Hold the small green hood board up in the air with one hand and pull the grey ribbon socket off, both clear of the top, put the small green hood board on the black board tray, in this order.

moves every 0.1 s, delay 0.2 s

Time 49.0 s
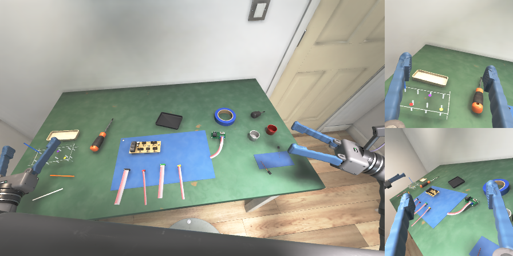C553 R577603321415507552552525581124e608630213 L362615318474507596596501526124e412618179

hold
L504501506499502501500
L511502514498505502497
L520504527496510503500
L529506538494515504500
L535506547493518505500
L538507550493520505496e444493537
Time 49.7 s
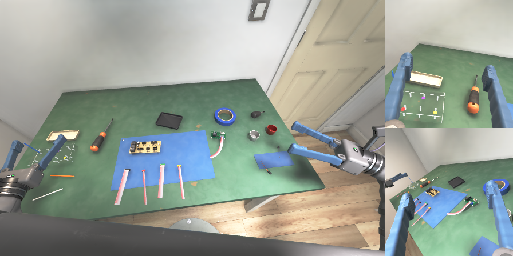C553 R577603320415507552552525581124e608630213 L368616326484510598599505516121e404618183

L539507551492520505500e441490543
L539507551492520505500e440485549
L540507549492520506500
L540508547492520506496
L541507543491519507500
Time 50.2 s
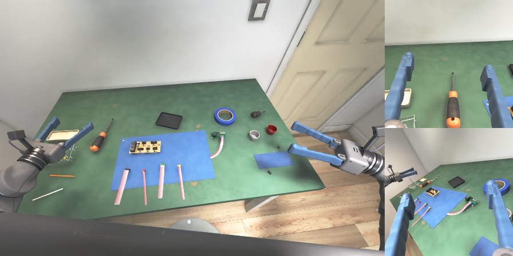C553 R577603321415507552552525581124e608630213 L385619349512521597598513485117e379614203

L543507539491519507500
L544506534491518508500
L545507530492518509496
L547506525492517509500
L548506521492517510497
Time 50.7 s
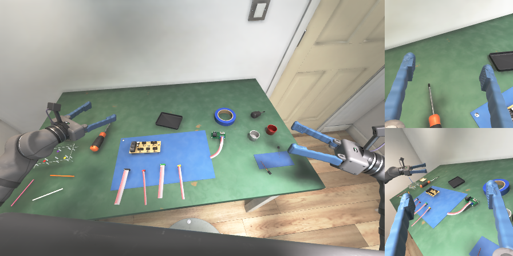C553 R577603321415507552552525581124e608630213 L404622367536536586587520455109e361603230

L549506516491516511500
L549506512491516512496
L550506507491515512500
L552505502492515513496
L555505498492515514500
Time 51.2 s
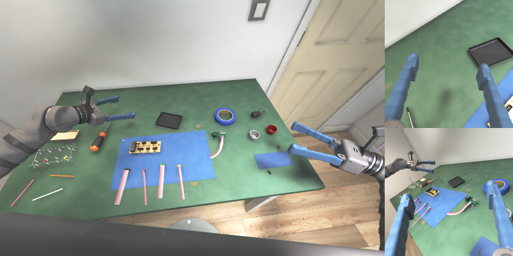C553 R577603321415507552552525581124e608630213 L426625374548554570569526433102e356594255

L557504494492515514496
L558504490492514514500
L559504486492513515497
L559504482493513516500
L560503480493513517496
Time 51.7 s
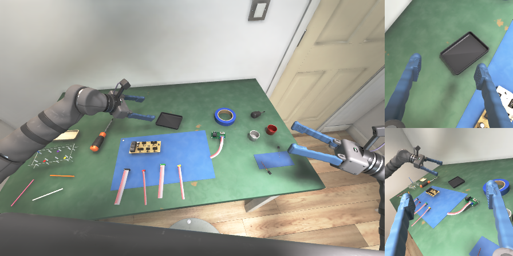C553 R577603320415507552552525581124e608630213 L451628372547572551546529416091e366597277

L560503479493513517500
L560504480493512517496
L559506481493512516500
L559507482493512516496
L558510483493511515500e556473551
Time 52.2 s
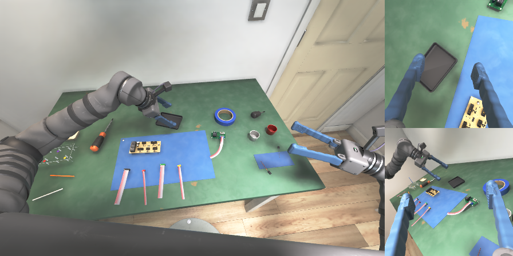C553 R577603321415507552552525581124e608630213 L481630362533588533519528406080e384595303

L557513486494510514494e557468547
L556516489495509512500e558466541
L555520492495508510495e561474532
L553523494496507509500
L550525496496506508500e560491517
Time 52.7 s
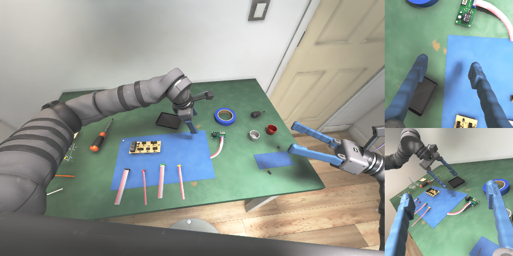C553 R577603321415507552552525581124e608630213 L504636357520596522501522403068e411583323

L543523498498505506500e551493511
L532518500499503503500
L519511501499502501500
L509505501499501500497
L503502500
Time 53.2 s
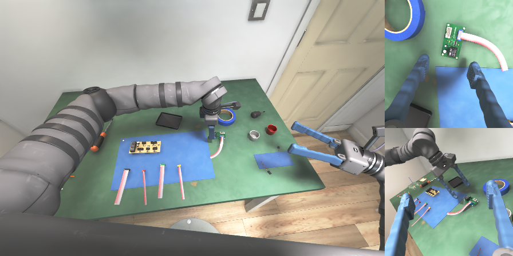C553 R577603321415507552552525581124e608630213 L522645357512598517493518402068e432580329

hold
hold
hold
hold
L500503501498500502500
L500506502496501504495
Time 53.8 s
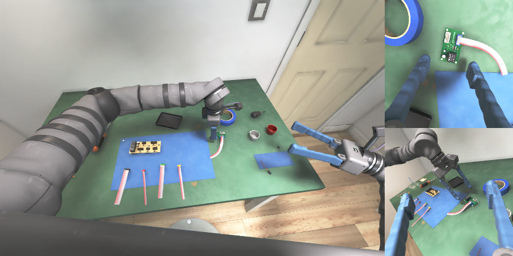C553 R577603320415507552552525581124e608630213 L522646357512598516492517402065e433580328

L501510503492501506500
L501513503490502508491
L502516503490502507500
L501517503491501506497
L500519502495501504500
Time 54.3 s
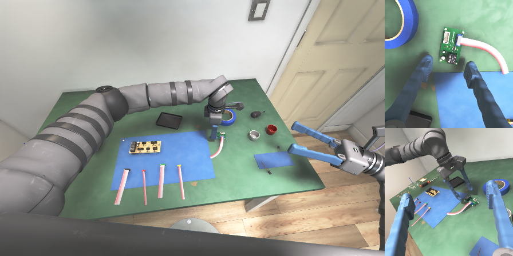C553 R577603321415507552552525581124e608630213 L523650358504600505489505401056e441579329

L500519501
L501516500
L500512500500500500500
hold
hold
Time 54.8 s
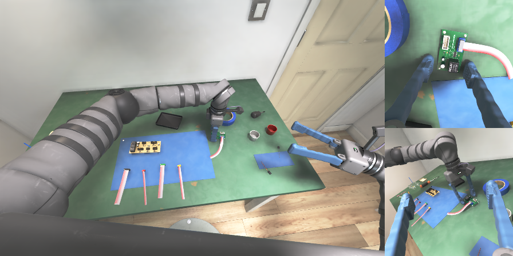C553 R577603321415507552552525581124e608630213 L523658358500600500488500401053e446581328

L500502500500500500490
L500502500500500500490
L500502500500500500490
hold
L500502500500500500460
L500502500500500500490
L500502500500500500490
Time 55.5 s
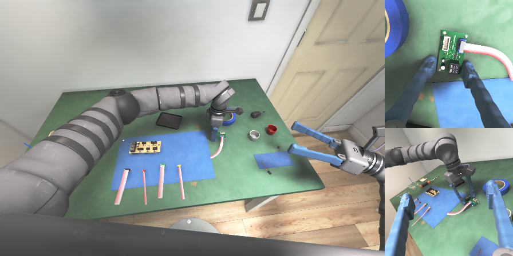C553 R577603320415507552552525581124e608630213 L523658358500600500488500401044e446581328

L500502499500500500460
hold
hold
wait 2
R496500505500501498492 L500491499500499500500
R491499511501501496476 L500481499
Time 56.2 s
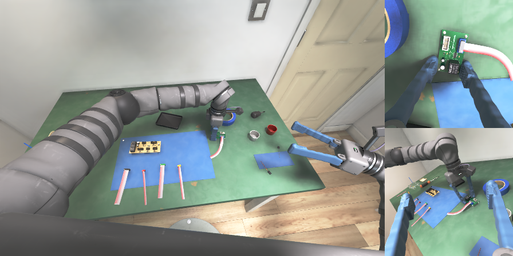C553 R577603321415507552552525581124e608630213 L523658359500600500488500401038e446581328

R485499519502502493500 L501470500499497499500
R481499525502503490460 L503467499497495498500
R477498531502504488468 L506468498494490496500
R475497534502504487475 L508472496492486495500
R473497536502504486500e508498534 L509476496491483494500e497502500
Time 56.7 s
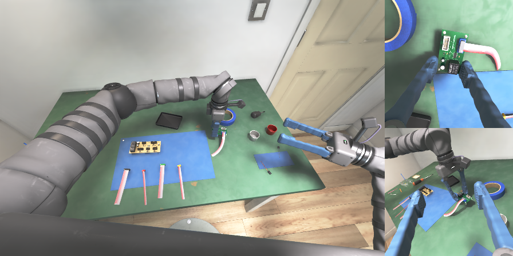C553 R570603329418515555557517580081e610630219 L524647358503600497495497400038e445576330

R473498536503504486477 L510478496491482493500
R472498536503505486500 L511480496491482492500
R473498536503505486471 L511480497491482492500
R474500533502504487500 L511480496491481493500
R475503531502503489500 L510479496491481493500
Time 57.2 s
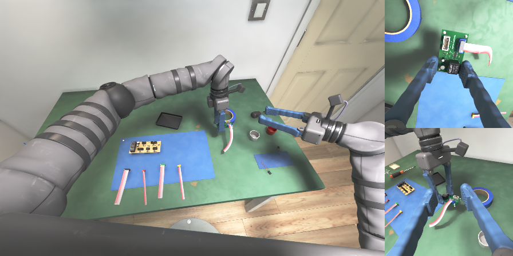C553 R557602345426530561564501577026e614628236 L529637356516598486521483404038e443577329

R477507526501503492500 L510479496491481493500
R479509522501503494500 L510480496491482492500
R481512519501502496500e487505518 L511481496491482493500
R481514518501501497500e485507515 L510482497492484493500
R482516516e485508513 L508485498493487495500
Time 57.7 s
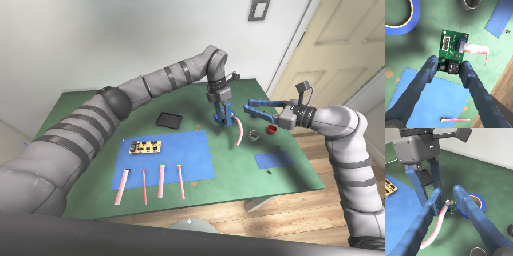C553 R547605357433537564566491574017e613627249 L533627354531593480544467417038e440580329

R483516515500501498500e486507511 L505489499495490496500
R486514512500501498500 L503494499
R489510509
R494506505
hold
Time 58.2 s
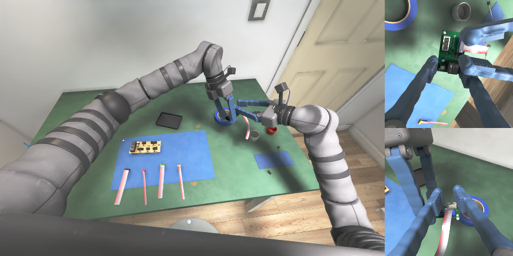C553 R540611363435539565567489574017e607630254 L536623354539589478553459426038e439583328

hold
hold
R500504500
R500507499
R501508499
R501507499501499500500
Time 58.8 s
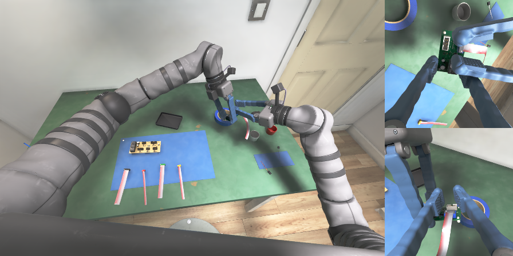C553 R539613363435539565567489574017e606631253 L536623354539589478553459426038e439583328

R502506499
R502506499
hold
hold
hold
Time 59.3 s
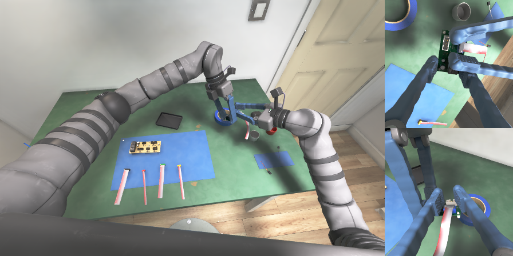C553 R540616363434538565566488574017e606631251 L536623354539589478553459426038e439583328

hold
R500500499500500500483
hold
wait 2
R501501501 L500499500
hold
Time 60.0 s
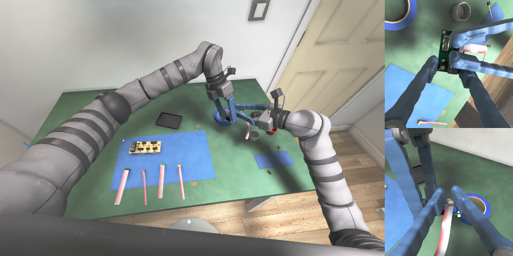C553 R540616363434538565566488574009e606631251 L536623354539589478553459426038e439583328

R501500500499501501500 L500499500
R501499501498502503500
R500498501496503506500
R500498502494505508500
R501498502493505509500
R501498502494505508500
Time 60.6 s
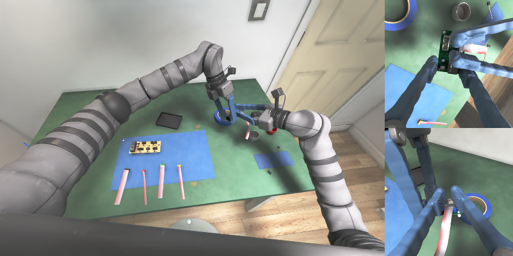C553 R540615363434537565568494573009e604632251 L536623354539589478553458426038e439582328

R500499501496503506500
R500499500499501501500
R499499500502498496500
R498499500506495491500
R497499499509493488500 L500501500500500500500
